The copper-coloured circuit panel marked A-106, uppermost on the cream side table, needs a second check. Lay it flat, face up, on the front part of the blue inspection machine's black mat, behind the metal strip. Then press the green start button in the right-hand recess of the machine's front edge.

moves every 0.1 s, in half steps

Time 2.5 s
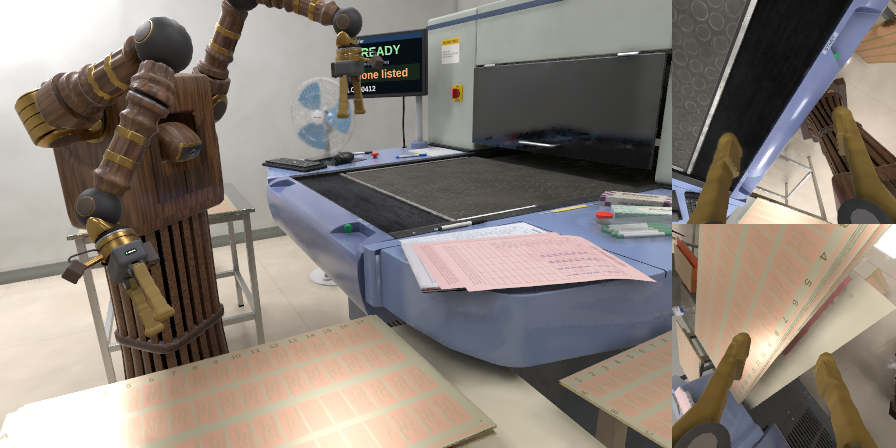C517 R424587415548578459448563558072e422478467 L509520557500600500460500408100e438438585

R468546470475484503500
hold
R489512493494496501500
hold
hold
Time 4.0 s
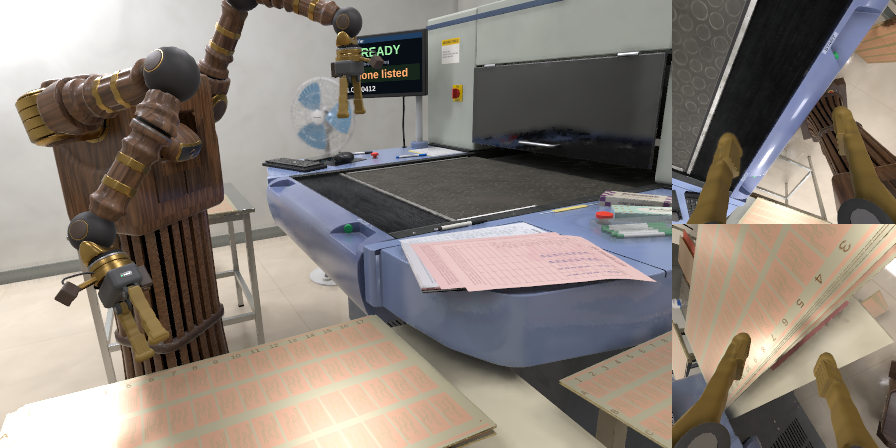C517 R423595410548577458443564552072e424490464 L509520557500600500460500408100e438438585

R538560467512500513500
R536558469
R530552474
R520546482502500502500
R511538488
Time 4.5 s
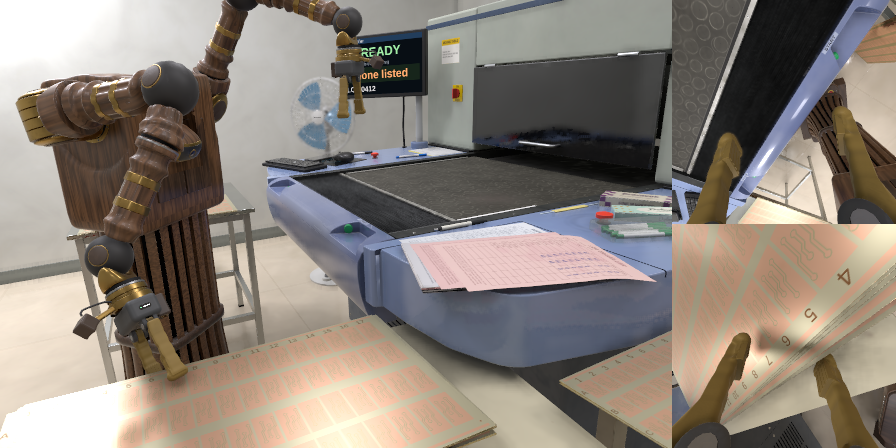C517 R429606405544581461440559554072e424495461 L509520557500600500460500408100e438438585

R498528502
R487518512
R474516523
R462516535
R449514544
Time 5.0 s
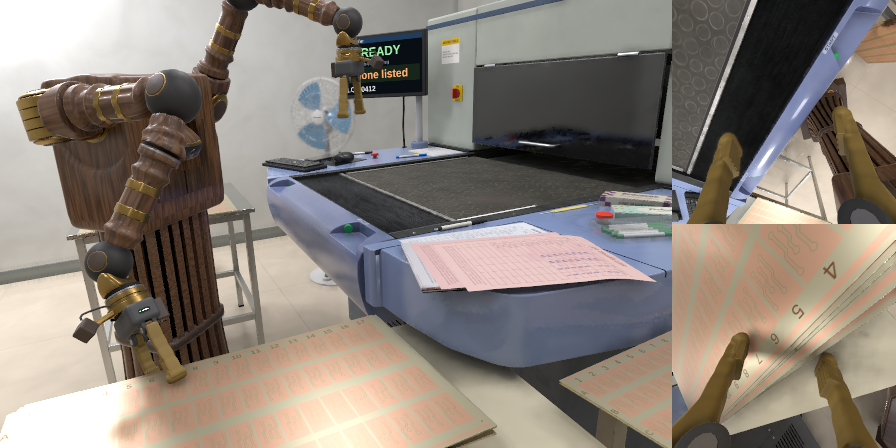C517 R427607407545579459441561553074e425499461 L509520557500600500460500408100e438438585

R442514551
R439512552
R442512551
R449510546
R456510539
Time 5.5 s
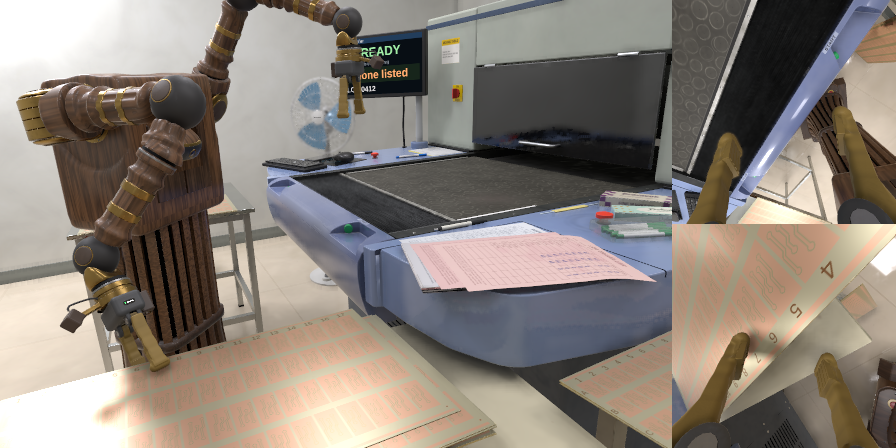C517 R418607415545579459441561553074e426501463 L509520557500600500460500408100e438438585

R467510528
R477510520
hold
hold
hold
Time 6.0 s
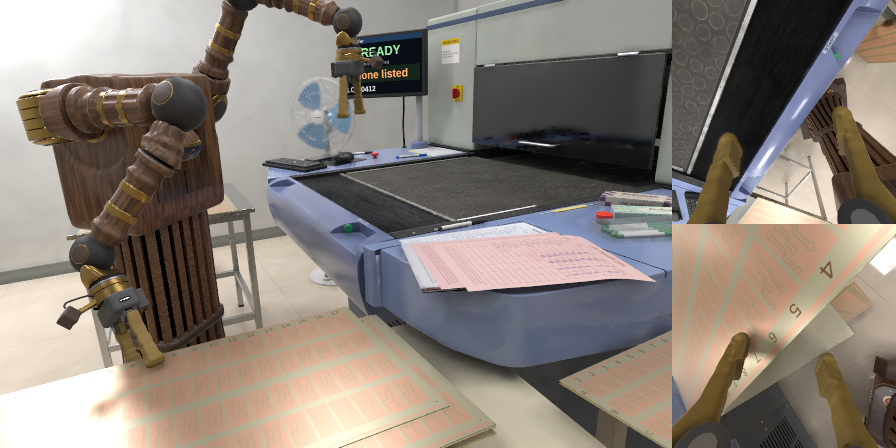C517 R416607417545579460441561553074e426502463 L509520557500600500460500408100e438438585

R495504503497500497492
R500500498488500487485
R508494493480500477500
R508494492477500472490
R513490487472500469500
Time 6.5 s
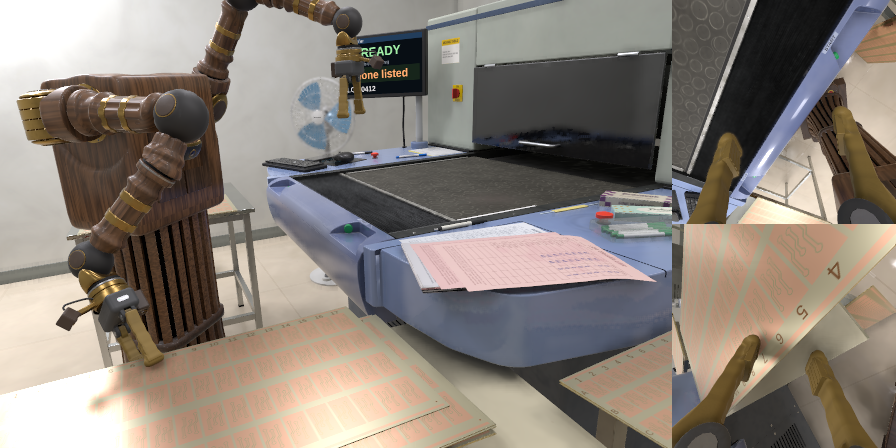C517 R417606416554569452449572546052e426507464 L509520557500600500460500408100e438438585

R513488487470502467492
R513484487469502464500
R511482488469500464493
R511484488469500464500
R511486488467500464493
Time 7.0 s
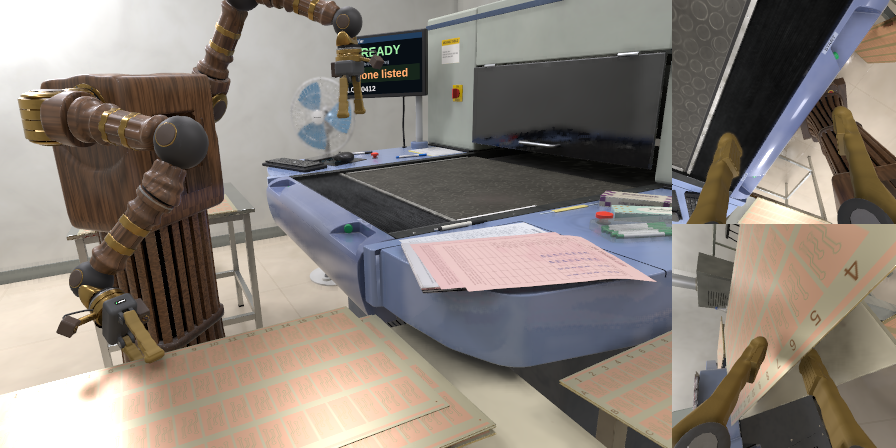C517 R420603413567544440468590530035e425518463 L509520557500600500460500408100e438438585

R510488490467500464500
R508488492467500464494
R508490492469500464500
R506490493469500466495
R504492493470500469500
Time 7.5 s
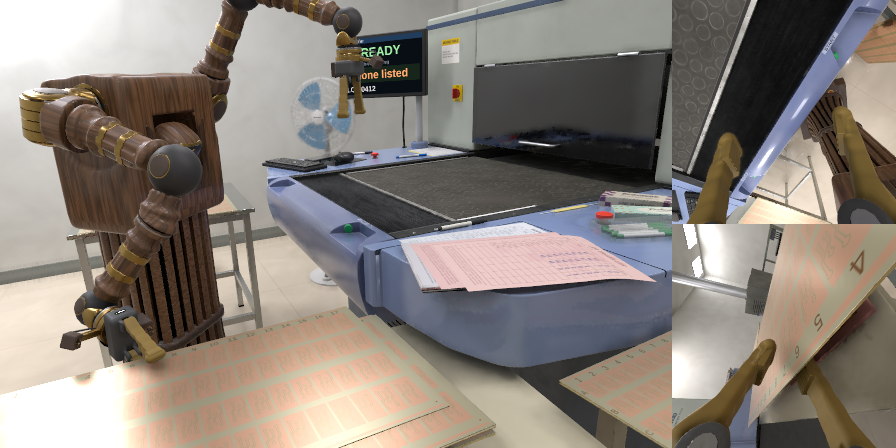C517 R423601411574514434490599510020e421530461 L509520557500600500460500408100e438438585

R501494496475500472500
R500496498484500480500
hold
hold
R498498500498500500480
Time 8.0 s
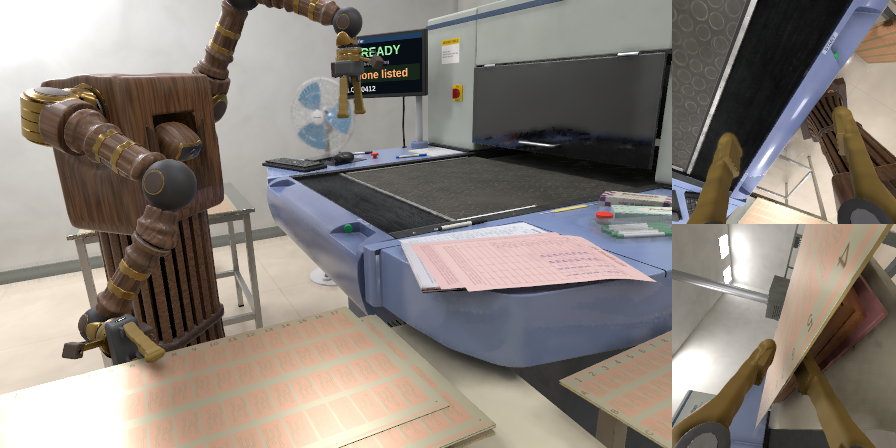C517 R423601410574500433500600500019e418537460 L509520557500600500460500408100e438438585

hold
hold
hold
hold
hold
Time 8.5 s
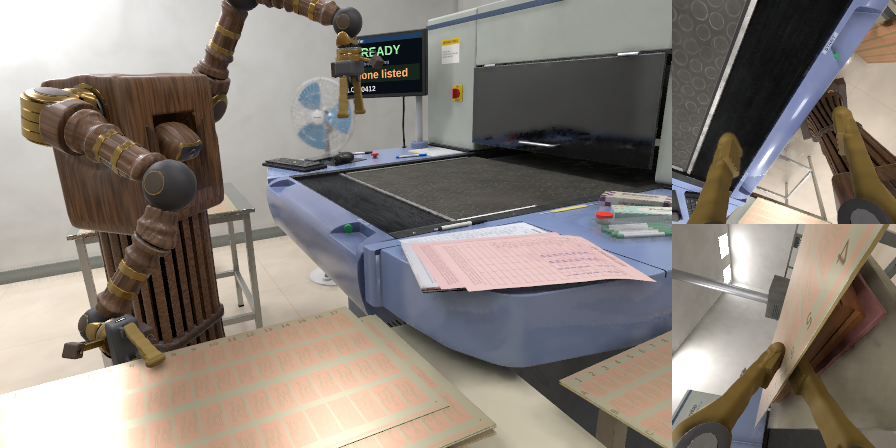C517 R423601410574500433500600500001e418537460 L509520557500600500460500408100e438438585

R498496500
hold
hold
R500480498495500495500 L498502491493512492500
R501462496492500490500 L498506483487524487496
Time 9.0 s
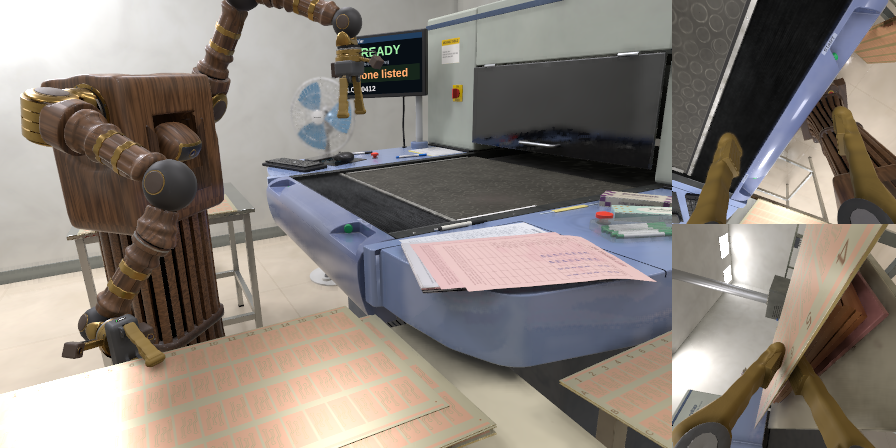C517 R423600410574499433501600500001e418537460 L509520556501600499458500409100e438438585

R504438493487500485500e514480511 L499510475482534480500
R504422493485500482500e522480529 L500512471479538477497
R506406491483500484500e529476543 L501512469477540474500
R509396488481500484500e533472552 L499512469477540474500
R512388484483500486500e534468559 L499512469477540472500
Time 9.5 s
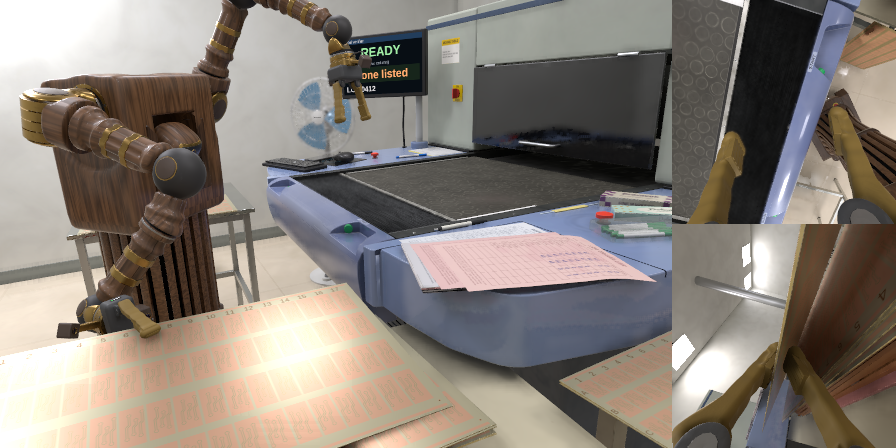C517 R425585408573486433511599492002e422532464 L509523550514598483436496424093e436435592

R513388480486500489500e532458550 L497512469477540472495
R515384479488500489500 L497512469478538471500
R518386482 L496512470476536470500
R528390492492496490500 L497512469474536470500
R539398507493492492500 L496512470472534471496
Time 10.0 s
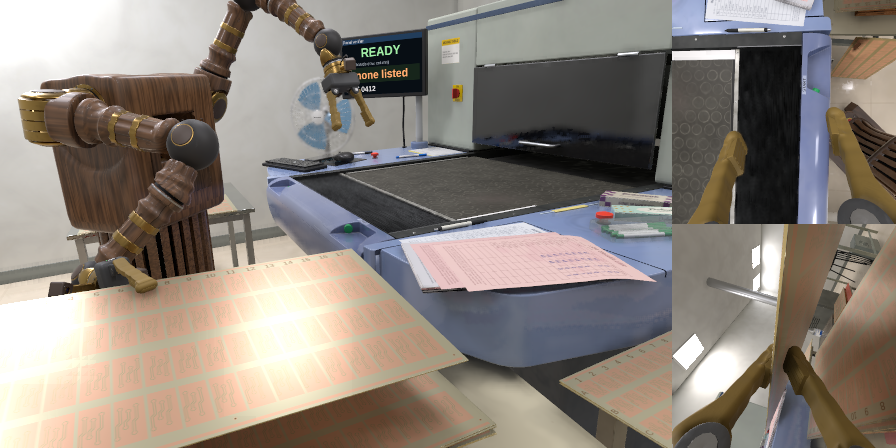C517 R429565405574483434513599489002e427521471 L510526543525590464418500443085e438436603

R553410528493488492500 L496512470472534469500
R561424546493486492500 L496512472472532467497
R569438560493484492500 L496512472475530464500
R570450571494480490500e511456554 L493514474480528461500
R571462577494480490500e505450534 L495514476485526458500
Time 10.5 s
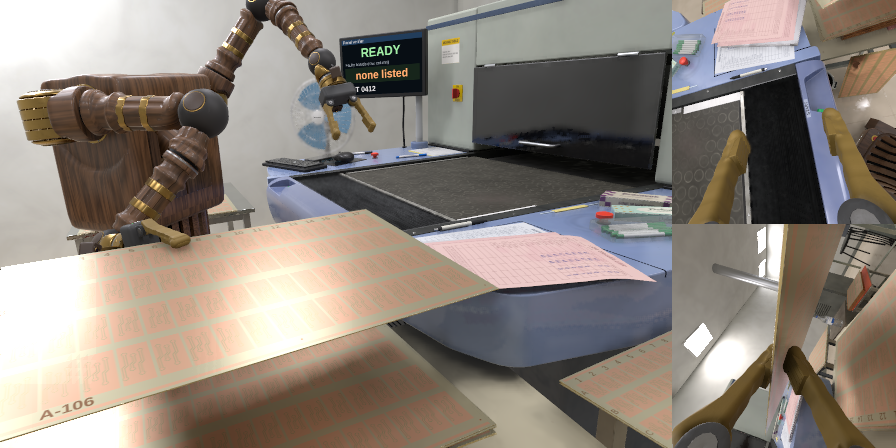C517 R442552414580481442515598489002e431507481 L510529538534575444409512460081e445441616

R570470581496478491500e500444516 L493512476488524454496
R570474583495480493500e495444503 L493512476488522454500
R569478585495478493500e495446497 L491512475488522452500
R571480585496478491500e493454492 L491514475488520452500
R571482585496478491500e492458488 L489514475490518451495
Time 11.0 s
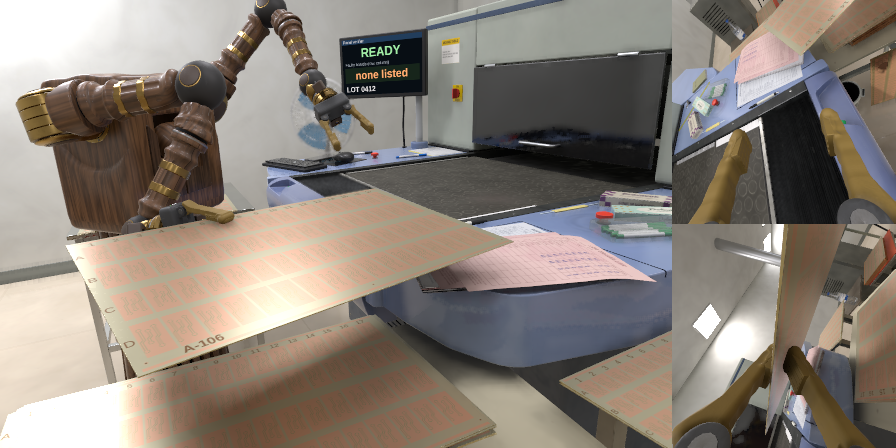C517 R456549430587480454517598491002e431495484 L509532533546558433412537472074e450445618

R571482585496478491500e491468486 L490514473490516451500
R571482587496480491500e491470484 L490514473490514451497
R570482589496478491500e492474482 L488514473491512449500
R571482587498478489500e492480480 L486516472493510449497
R571482587498478489500e492486474 L484514470495506448500
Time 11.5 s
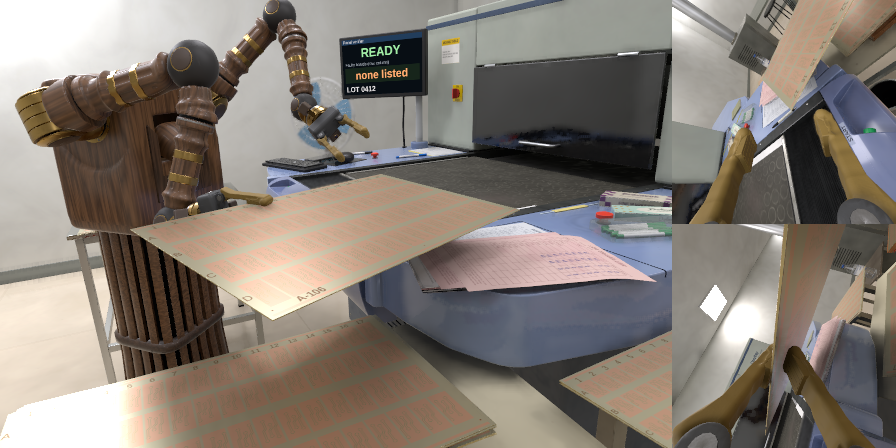C517 R470547446592479467520598493002e429486483 L508535527556537426426563476066e457450610

R569480587498478489500e492488472 L484514470499502449497
R571480587498480489500e493494468 L482512469502498447500
R569480587498480491500e494502464 L483512467505494448497
R571480587498480489500e496510464 L483512467509490449500
R569480587498478489500e501518478 L483512467513486452497
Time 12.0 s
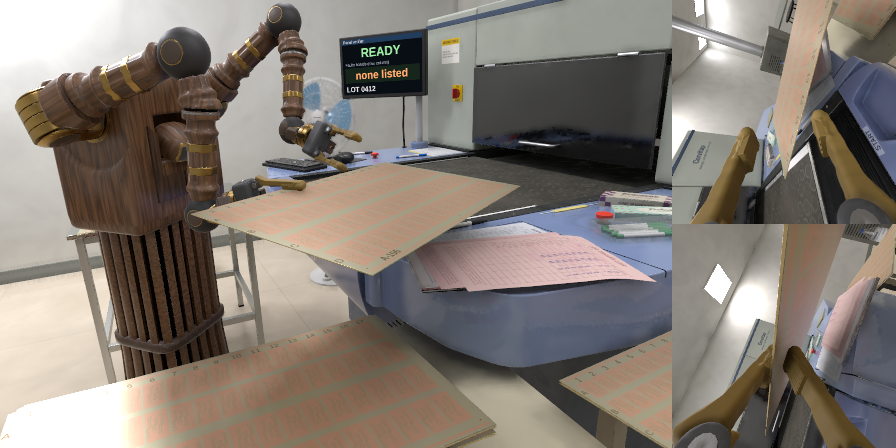C517 R483545461595478478521598496002e426481479 L506538522566520427449583477060e462456592

R571480587498478489500e505522489 L481510467516482454500
R569480587498478489500e506526491 L481508467520478455500
R569480587498480491500e509528498 L480508469522474458500
R565480584498480491500e509532496 L480506469523472460495
R560482579500482490500e511534498 L480506469524470464500
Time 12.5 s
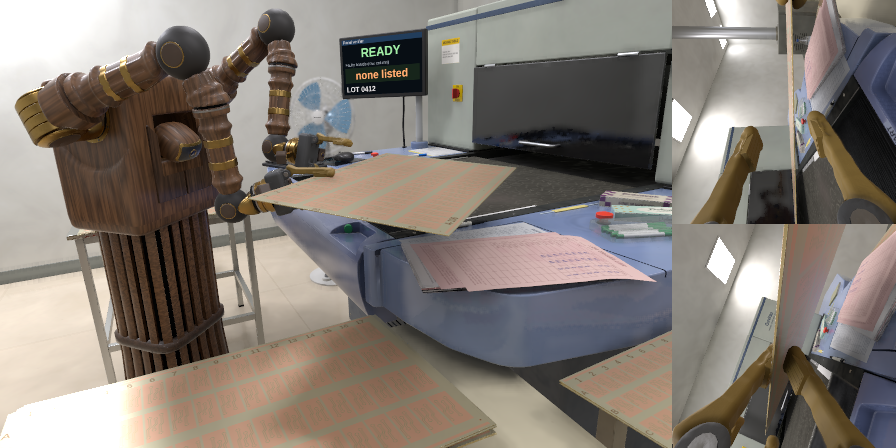C517 R498542478597477493523597498002e426480478 L503540515580506441482597485052e459462570

R554484571500482490500e511540494 L480504471524468466500
R544486559500486490500 L482504471523466468500e487554430
R535486547500488492500 L481502473523468472500e499558449
R522488531 L487502483516476481500e508550471
L490500492508486490497e511534486
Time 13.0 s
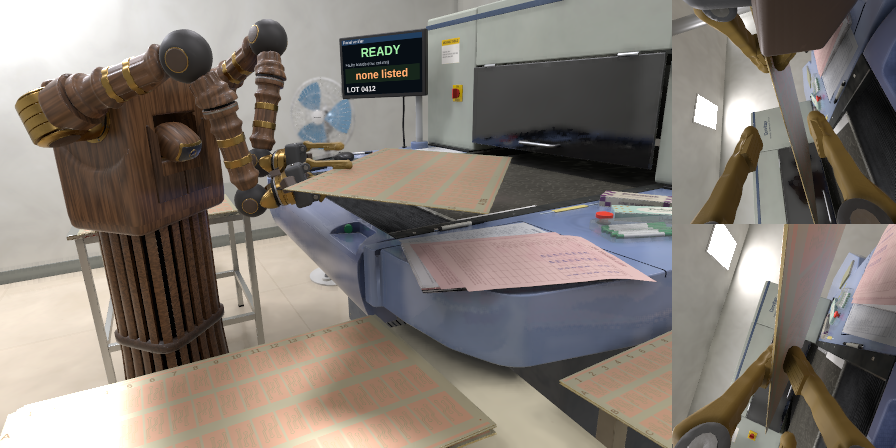C517 R506541488597476501524597500002e427481480 L500541509591498458502600498052e455470557

R502492509 L494500499503494495500
hold
R498494502500500490500 L496498501
hold
R496494501501500488500
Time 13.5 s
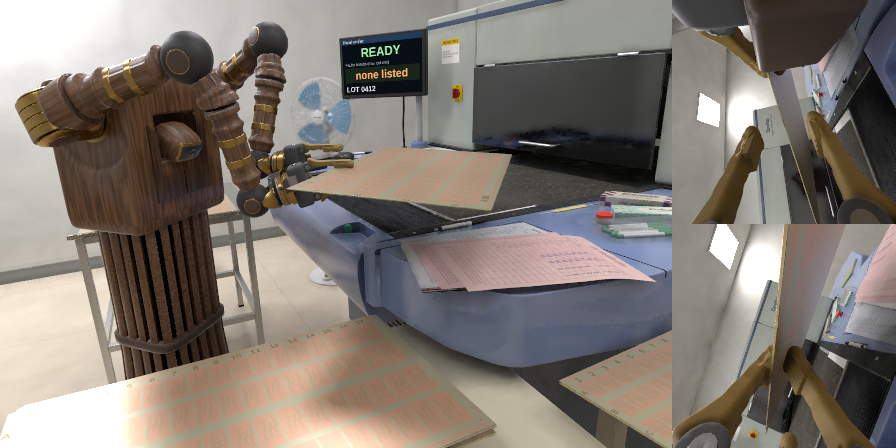C517 R507541488597474501526597500002e427482480 L500541509591497459503600499049e455471556

hold
hold
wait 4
R496492501 L493496503
R496490501 L491496504
hold
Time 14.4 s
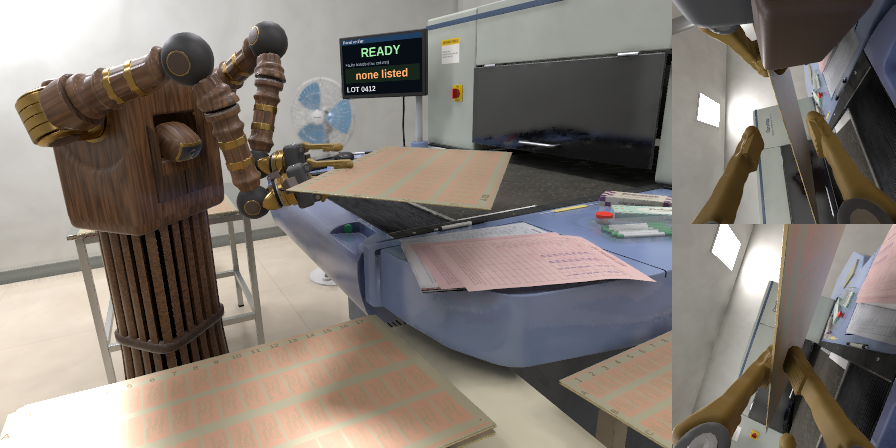C517 R506540488596473501527596500002e427483480 L500541509591497459503600499049e455471556

hold
hold
L516498493497498493492
R498494502500500492500 L534496485493498486482
L554496479490498481500e531560499
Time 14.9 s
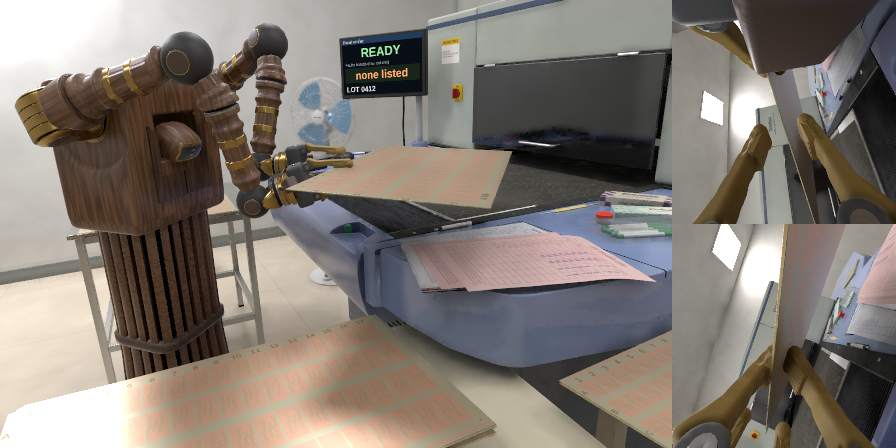C517 R506540488596473501527596500002e427482480 L502541508591492460507600497031e455472555

R498494502 L561498477488498479494e541572507
L560498479488498479500e539574507
L551498483490498479500e529568500
L533496489493498486500
hold
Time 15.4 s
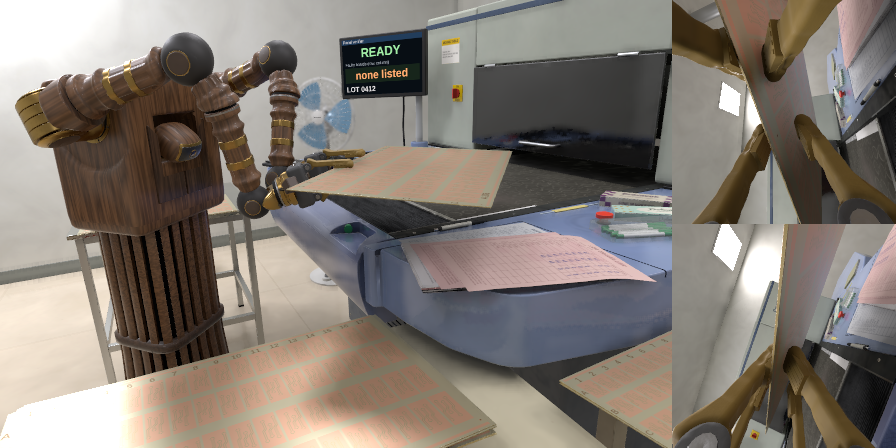C517 R507540488596473501527596500002e427483480 L513541504590479462519598491025e460482556

hold
L498496502500500498475
L498498502500500500500
hold
hold
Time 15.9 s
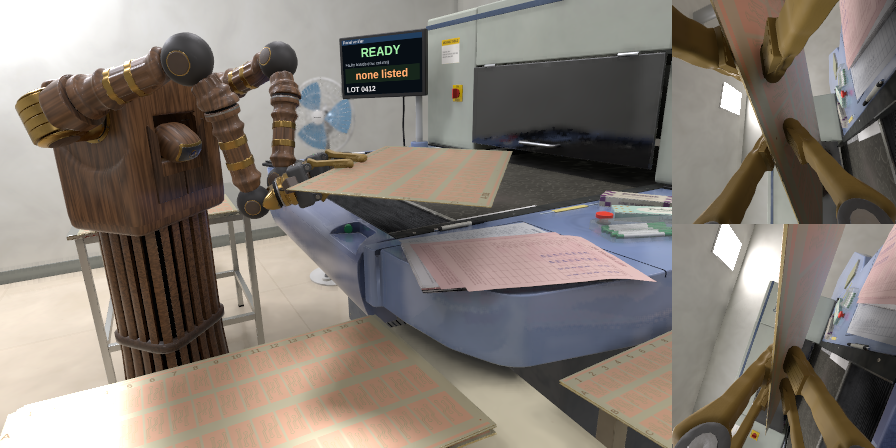C517 R507540488596473501527596500002e427483480 L514541503590478462520598490002e460483556

hold
hold
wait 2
R495496503502500500522
hold
hold
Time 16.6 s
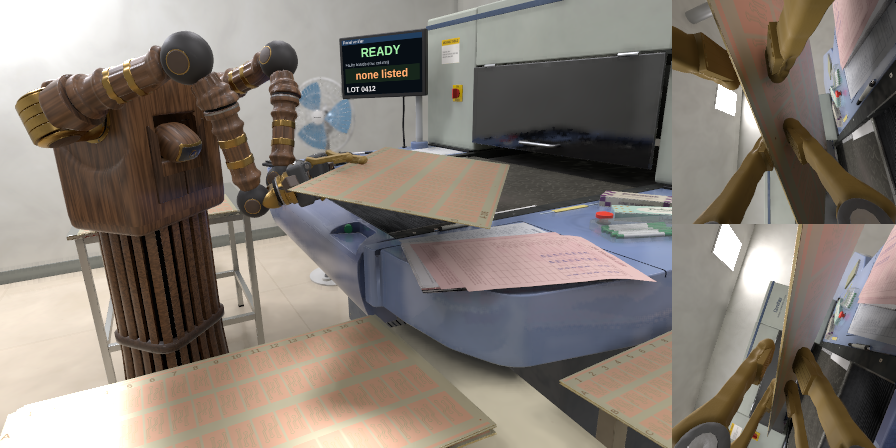C517 R507540488596473501527596500028e427482480 L514542504591482462517598492002e460482556

hold
R487502501500500502504
R475500501499500506500
R459500501499500514506
R442502502500500520500
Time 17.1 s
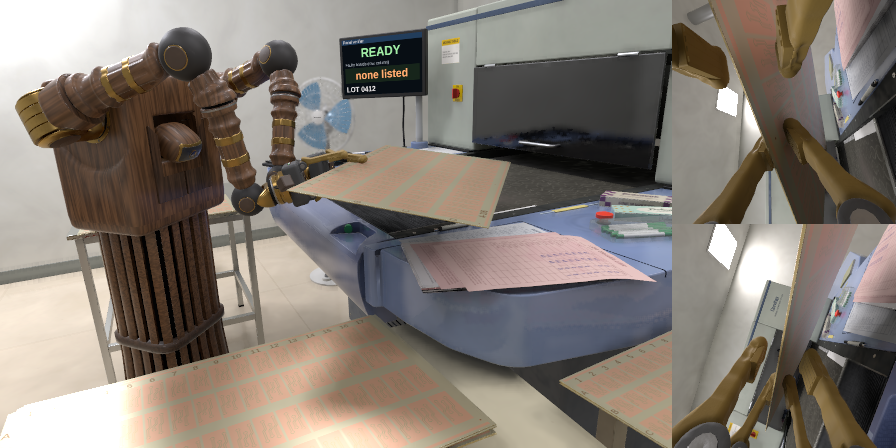C517 R503540488597477501523597500038e426481480 L514541504590481462517598492002e460482556

R436504504500500527505 L501494515497498495500
R433510506499500531500 L509496535497492495500
R443516510500500535503 L523498564497486497500
R456524515500500537500e484466497 L533498593498478500500
R473530521500500537500e488474499 L543500618498474502500
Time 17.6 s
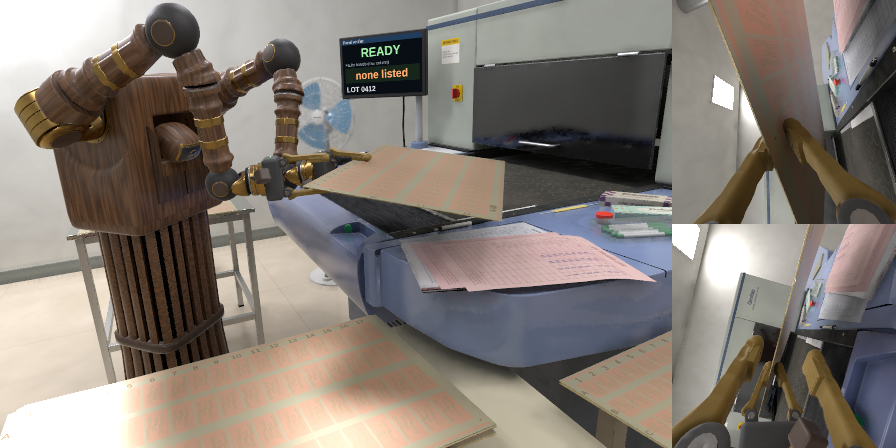C517 R493543489600498501502600500046e422470480 L517542513593482469516598493002e462481559

R486536526500502539500 L548502634499470504500
R496540528500502539500 L552504643499470504500e541510564
R500542529500502539500e497492505 L553504647499468504500e540510568
R502542529500500539500e498496498 L553502647499468504500e538512570
R502542529500500539500e498498500 L551504647499468504500e532512567
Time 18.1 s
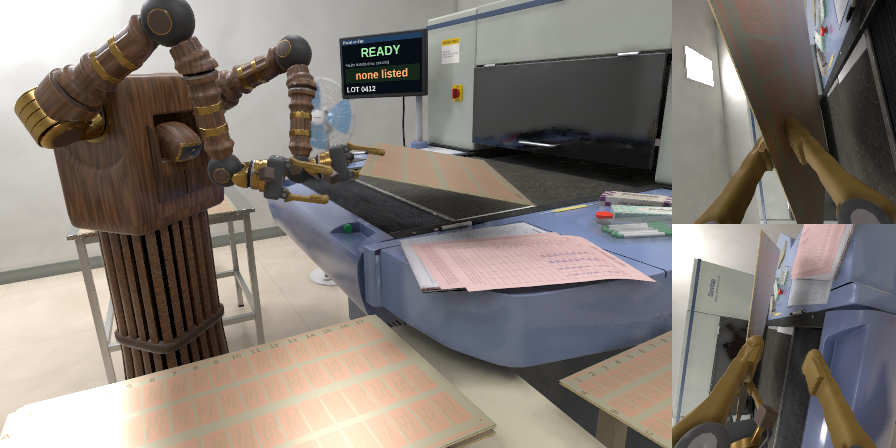C517 R493551494597524500476597500046e420465483 L528543540599489488511599496002e468478572

R502542529500500539503 L551504647499468504500e529514564
R501542531500500539503e503502507 L551506649500466502500e527516563
R501540531500500539500e505506505 L551506647500466502500e525520563
R502542529502502539500e506510501 L551510647500468502500e525524563
R502540529502502539500e509516498 L551512647501468504500e521526560
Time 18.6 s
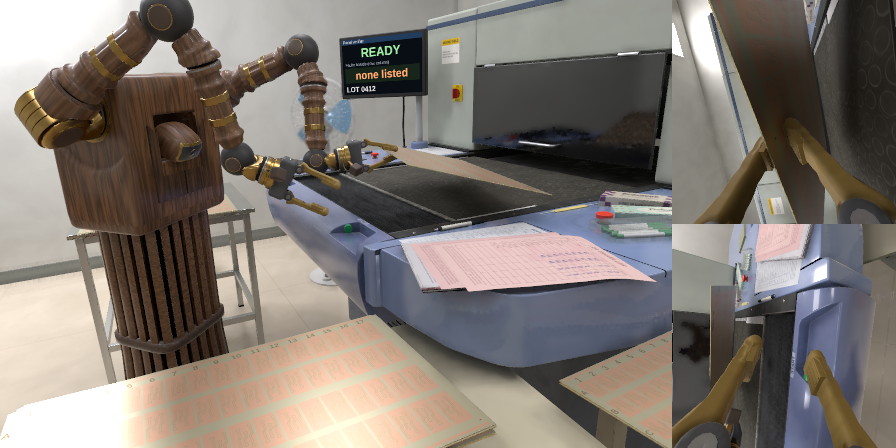C517 R494560499588548499452588500049e419463485 L539546568599495510505600498002e472476586

R502540529500502537500e511520496 L551516647501468504500e520530558
R500536529500500535500e514520503 L550516644501468504500e519534553
R498534526501500533500e514522509 L547518638502470502500e518538547
R499530522502500529500e515522514 L542518626502474500500e518540539
R498524520501500525500e515524514 L533516610502476500500e516542530
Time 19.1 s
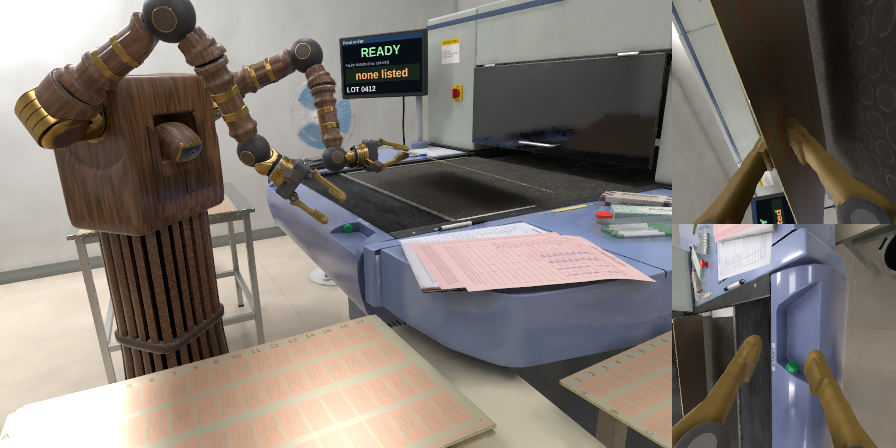C517 R495567504575566499434575501049e419463488 L549550594595501530499600499002e475478599

R497516514500500516500e514522509 L523510581502482498500
R496510507500500510500e514522503 L512502548
Re512520501
R496500501
L498494502
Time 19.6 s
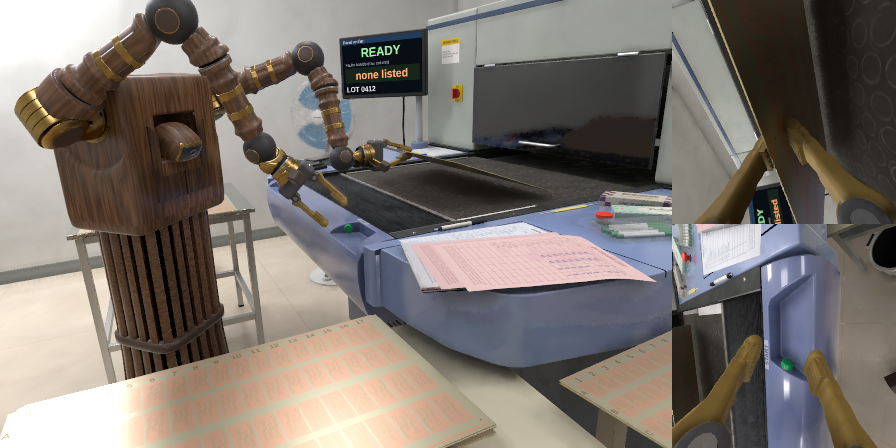C517 R495569506571571499429571501049e420464490 L552552602593503536498600499002e476480604

hold
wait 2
L496492501
R496500499 L496490501
hold
L496490499
